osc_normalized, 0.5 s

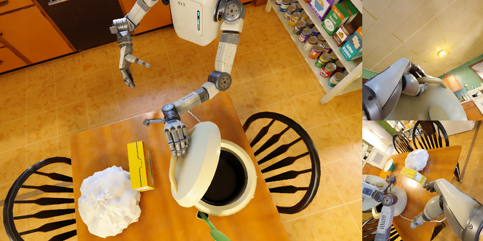R 416 -78 294, 17 91 -37, 84 -33 -43, 96, tips 15 -12 123, 21 106 124, 4 106 125, -13 107 122, -28 104 102. L 654 251 369, 74 68 -4, 1 -6 -100, 8, tips 14 -35 124, 20 -63 126, 4 -53 125, -12 -52 122, -22 -54 109. Camera 756 404 1078, -28 -26 -92, -49 87 -9

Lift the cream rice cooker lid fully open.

[0.000, 0.000, 0.000, 0.000, 0.000, 0.000, -1.00, 0.000, 0.000, 0.000, 0.000, 0.000, 0.000, 0.000, 0.000, 0.000, 0.000, 0.000, 0.000, 0.000, 0.000, 0.000, 0.077, -0.338, -0.072, 0.554, 0.141, -0.080, 1.00, 0.006, 0.006, 0.001, 0.005, 0.007, 0.001, 0.000, 0.000, 0.000, 0.000, 0.000, 0.000, -0.019, -0.010, 0.001]
